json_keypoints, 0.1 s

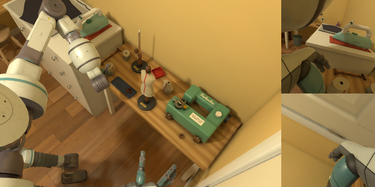R 641 -82 1023, 50 86 12, 86 -50 1, 119, tips 21 -14 152, 30 130 154, 6 130 155. L 392 571 865, 38 60 -70, 84 -54 1, 78, tips 21 -9 153, 34 -107 155, 9 -107 154. Base. Camera 544 -291 1930, 6 52 -85, 99 -10 0
{"right": {"points": [581.1, -184.4, 1008.1, 581.2, -46.5, 1022.1, 701.1, -116.7, 1023.2], "thumb": [21.3, -13.6, 151.9], "index": [29.9, 129.6, 153.6], "middle": [5.7, 130.2, 154.5]}, "left": {"points": [345.6, 499.0, 949.6, 432.8, 544.5, 865.4, 350.4, 596.7, 864.8], "thumb": [20.8, -8.8, 152.9], "index": [34.0, -106.6, 154.5], "middle": [9.2, -107.1, 154.4]}, "base": [0.0, 0.0, 0.000]}

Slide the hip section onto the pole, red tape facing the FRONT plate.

{"right": {"points": [581.1, -184.4, 1007.9, 581.2, -46.4, 1021.9, 701.2, -116.6, 1023.0], "thumb": [21.2, -13.5, 151.9]}, "left": {"points": [347.1, 500.7, 948.2, 433.8, 546.4, 863.6, 351.8, 598.2, 863.2], "thumb": [21.4, -10.2, 152.9], "index": [33.9, -105.6, 154.5]}, "base": [0.1, 0.0, 0.000]}
